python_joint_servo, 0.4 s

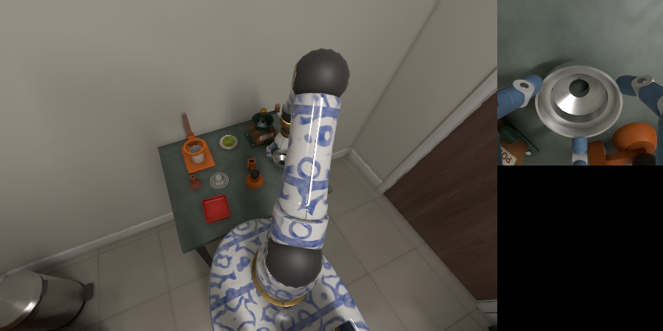R joints 34 41 2 106 -2 33 -149, 449 -240 57, 0 0 -100, -48 88 0, 81, tips 0 -50 147, 42 24 146, -41 23 146. Torso joints 527. Base. Head -24 55. Camera 6 121 781, 52 -24 -82, -41 -91 0
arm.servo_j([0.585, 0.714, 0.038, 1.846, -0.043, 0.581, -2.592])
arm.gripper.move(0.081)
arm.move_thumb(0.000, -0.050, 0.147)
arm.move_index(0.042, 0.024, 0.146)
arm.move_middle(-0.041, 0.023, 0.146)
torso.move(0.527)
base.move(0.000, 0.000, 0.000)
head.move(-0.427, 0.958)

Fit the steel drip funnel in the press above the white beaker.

arm.servo_j([0.529, 0.643, 0.045, 1.850, -0.042, 0.647, -2.531])
arm.gripper.move(0.067)
arm.move_thumb(0.000, -0.036, 0.145)
arm.move_index(0.022, 0.012, 0.142)
arm.move_middle(-0.022, 0.013, 0.143)
head.move(-0.425, 0.956)
